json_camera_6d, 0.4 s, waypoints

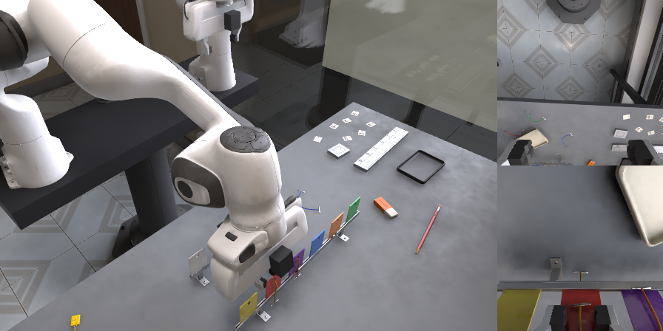R 34 197 669, 14 84 53, 70 -46 54, 23. L -68 -302 918, 0 76 65, 66 -49 57, 80. Camera 1458, 0 -76 -65
{"right": {"position": [0.034, 0.197, 0.669], "rotation": [-0.696, -0.294, 0.656, 0.704, -0.460, 0.541], "gripper": 0.023}, "left": {"position": [-0.068, -0.302, 0.918], "rotation": [-0.749, -0.427, 0.506, 0.663, -0.486, 0.570], "gripper": 0.080}}

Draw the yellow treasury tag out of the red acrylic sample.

{"right": {"position": [0.035, 0.205, 0.676], "rotation": [-0.709, -0.409, 0.574, 0.704, -0.460, 0.542], "gripper": 0.023}, "left": {"position": [-0.068, -0.302, 0.918], "rotation": [-0.749, -0.428, 0.506, 0.662, -0.486, 0.570], "gripper": 0.080}}
